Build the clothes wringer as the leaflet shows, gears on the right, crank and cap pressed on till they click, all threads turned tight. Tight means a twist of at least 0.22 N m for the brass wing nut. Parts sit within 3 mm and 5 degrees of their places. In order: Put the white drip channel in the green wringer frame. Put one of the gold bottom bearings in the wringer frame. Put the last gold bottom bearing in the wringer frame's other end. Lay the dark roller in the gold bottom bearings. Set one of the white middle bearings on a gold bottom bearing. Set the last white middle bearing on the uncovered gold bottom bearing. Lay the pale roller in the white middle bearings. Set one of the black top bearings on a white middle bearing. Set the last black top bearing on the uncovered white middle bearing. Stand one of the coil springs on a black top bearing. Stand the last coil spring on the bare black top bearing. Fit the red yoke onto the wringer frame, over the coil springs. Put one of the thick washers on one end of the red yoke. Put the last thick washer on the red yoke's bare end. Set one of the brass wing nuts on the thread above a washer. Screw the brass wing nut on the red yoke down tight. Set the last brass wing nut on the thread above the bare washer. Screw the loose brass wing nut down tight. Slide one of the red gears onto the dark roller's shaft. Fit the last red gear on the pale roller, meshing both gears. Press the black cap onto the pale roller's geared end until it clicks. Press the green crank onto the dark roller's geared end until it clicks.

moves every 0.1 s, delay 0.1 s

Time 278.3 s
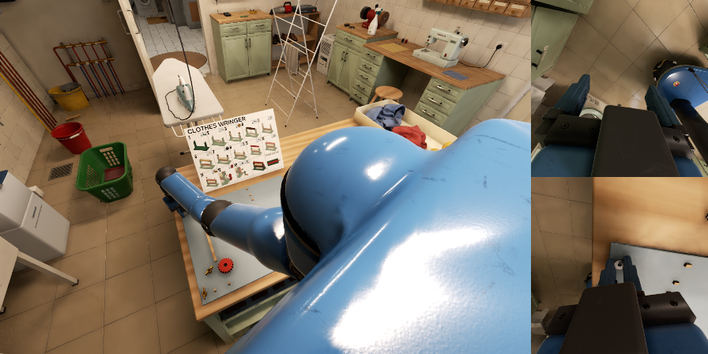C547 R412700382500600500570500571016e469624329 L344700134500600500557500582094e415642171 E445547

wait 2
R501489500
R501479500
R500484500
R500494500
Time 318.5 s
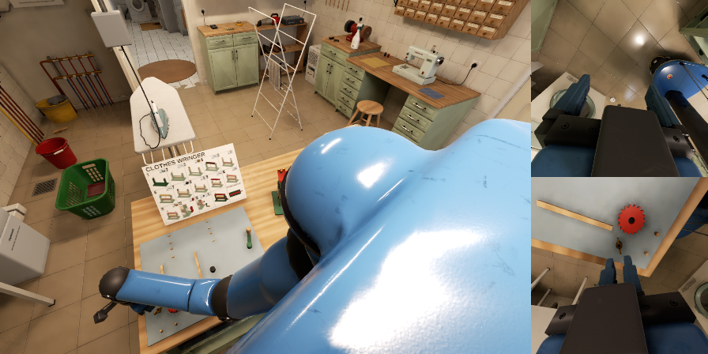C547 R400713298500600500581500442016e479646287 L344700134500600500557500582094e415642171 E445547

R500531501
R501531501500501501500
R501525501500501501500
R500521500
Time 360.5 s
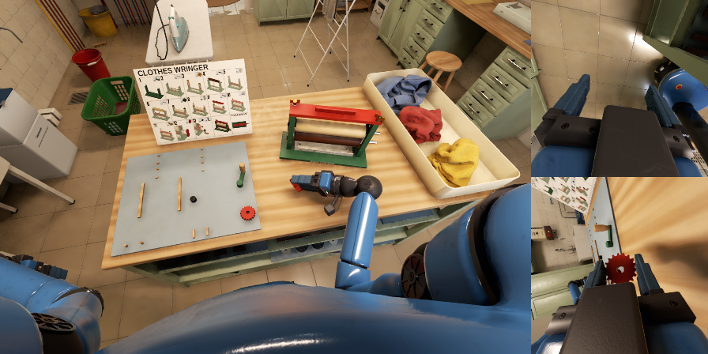C558 R527666350419546536550586503049e550652253 L322696275500600500598500518094e398638250 E490558

R548500518488515504500
R548500517488515504500
R548500517489515503500
R548500518489515503500
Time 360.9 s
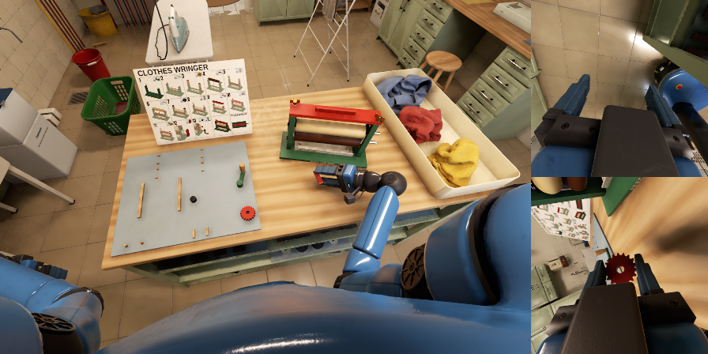C558 R548666358425549544543587477049e554652262 L321696275500600500598500518094e398638251 E490558

R549500518488514503500
R549501517488514503500
R548500516489515503500
R548500516489515503500
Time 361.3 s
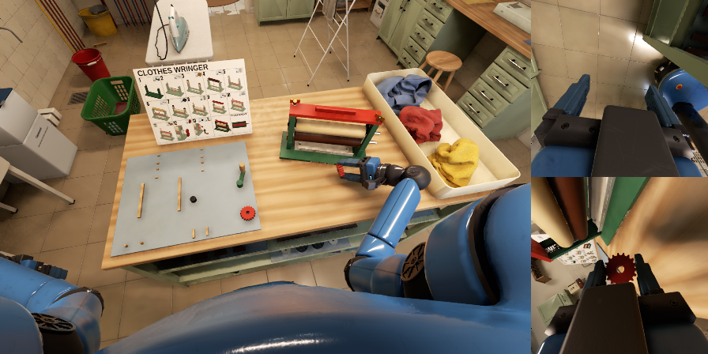C558 R570667366433554551531583453049e562650271 L321696275500600500598500518094e398638250 E490558

R548500516489515503500
R548500516488515503500
R547500516488514504500
R547500517489514503500
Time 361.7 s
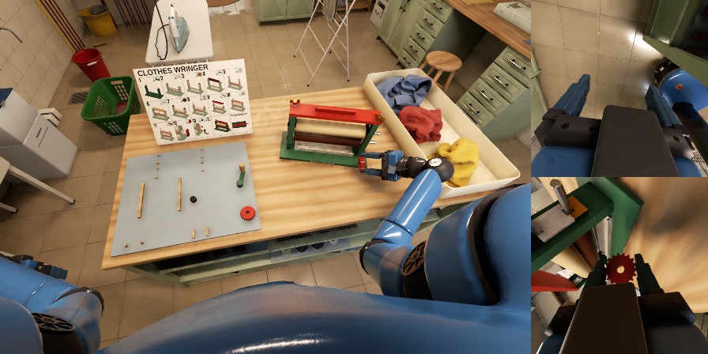C558 R591667373442560555514573434049e572646280 L322696275500600500598500518094e398638251 E490558

R548501517489515503500
R544500522490514503500
R535500531491512502500
R523501538493509501500
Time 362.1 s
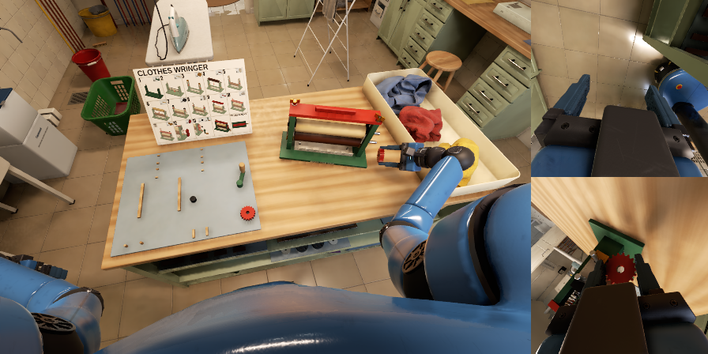C558 R611668383450567556495562422049e584638291 L321696275500600500598500518094e397638251 E490558

R510501537496505500500 L500500500
R501500528499502500500
R498499514
R498498503
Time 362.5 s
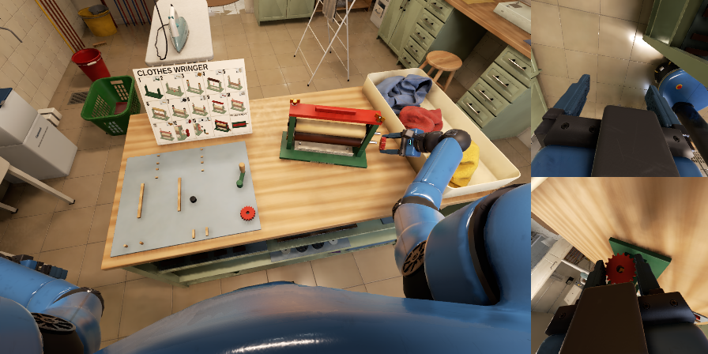C558 R615669396453569555489557419049e591627302 L322696275500600500598500518094e398638250 E490558

hold
hold
hold
R493498500
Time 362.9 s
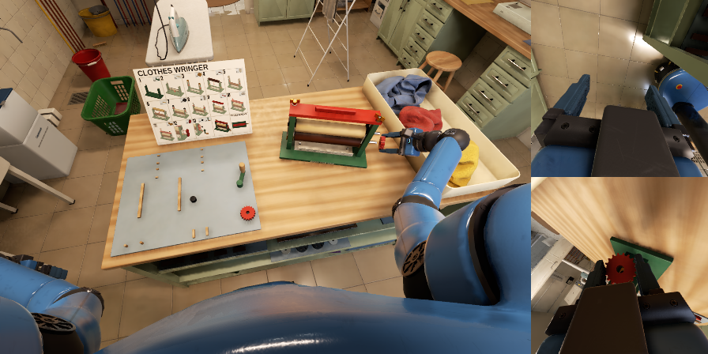C558 R615668397453569555489557419049e591627303 L322696275500600500598500518094e398638251 E490558

R487496499
R488497499
R493498500
R496499500
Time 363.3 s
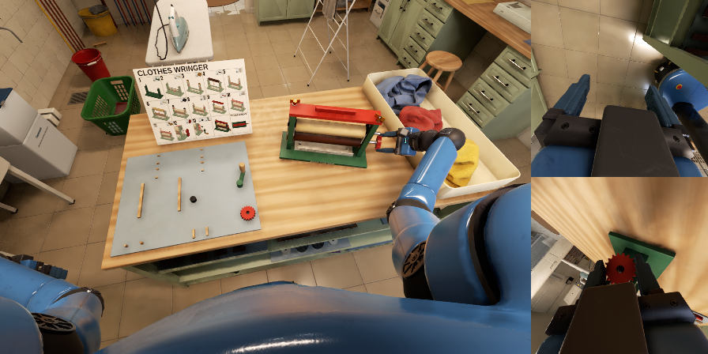C558 R611668397454569555489557419049e588629302 L322696275500600500598500518094e398638250 E490558

R497499500
R497500501
R497501502
R497501502
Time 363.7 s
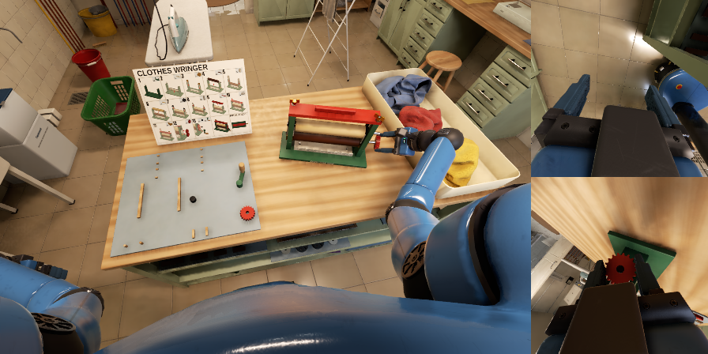C558 R610668397453569555489557419049e587630302 L321696275500600500598500518094e397638250 E490558

R499501502500500501500
R499502502501497505500
R499503502501493510500
R499502501501492512500
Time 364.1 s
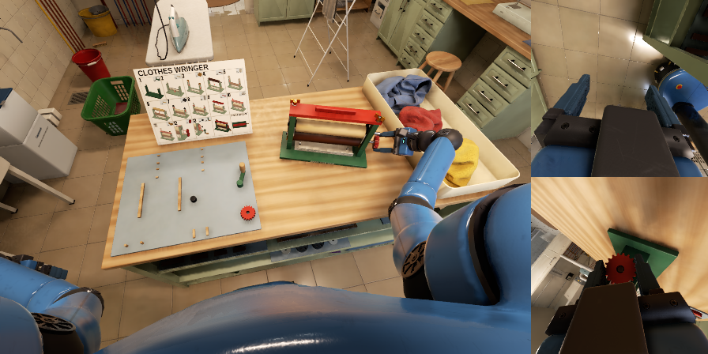C558 R609668398447565554489558419049e589628304 L322696275500600500598500518094e398638251 E490558

R499501501501493510500
R498500500501496506500
R497499500
hold
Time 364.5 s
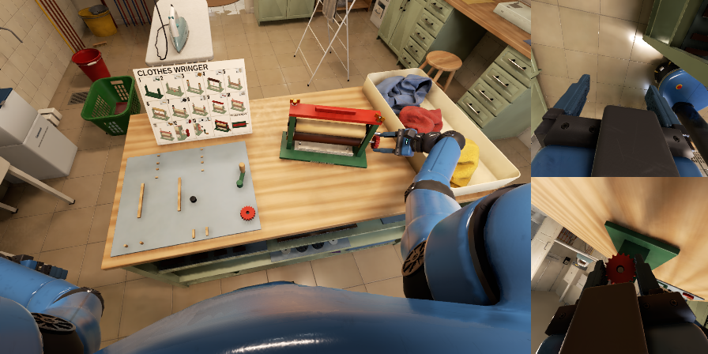C558 R608669398435557550488557419049e596618309 L321696275500600500598500518094e397638250 E490558

hold
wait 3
R500499499
R500498498
hold
